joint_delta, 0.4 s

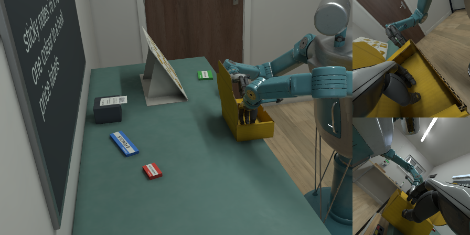R joints 41 46 -19 110 127 -65 -63, 466 -128 884, 1 74 -67, 0 67 74, 26, tips 15 27 125, 21 68 126, 4 69 125. L joints 131 29 -121 105 -57 34 153, 505 36 837, 0 2 -100, -12 99 2, 23, tips 15 -26 124, 21 -63 125, 4 -66 125. Torso joints 139. Base. Camera 940 1329 1582, -11 -88 -46, -99 15 -6

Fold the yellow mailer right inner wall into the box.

R618530393537358477642489t500500499i500500500m500497501 L493493489496491498501504t500499500i500490502m501499501 T499 B500500500
